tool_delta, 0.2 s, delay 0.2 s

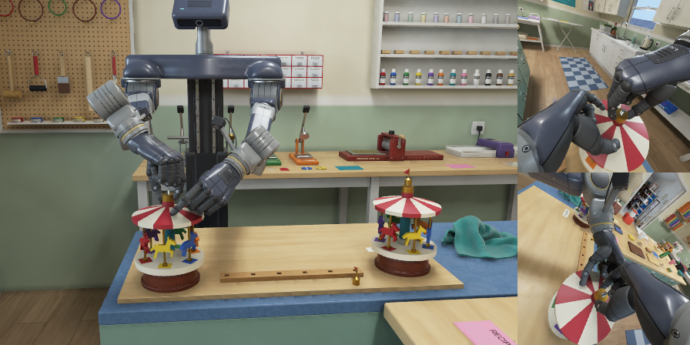R -197 258 975, 5 100 -2, 96 -5 -27, 8, tips 15 30 124, 17 64 125, 6 44 70, -9 40 62, -21 39 56. L -167 284 971, -75 66 5, 7 0 100, 43, tips 19 -7 125, 18 -86 126, 6 -44 70, -10 -41 62, -21 -40 56. Base. Camera 470, 0 21 98, 100 -1 0

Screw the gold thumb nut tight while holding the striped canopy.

R500501501500499522492t505531487i503470486m500500495r499500496l500500497 L492502509498499498497t497498500i497502500m500500500r500500500l500500500 B500500500
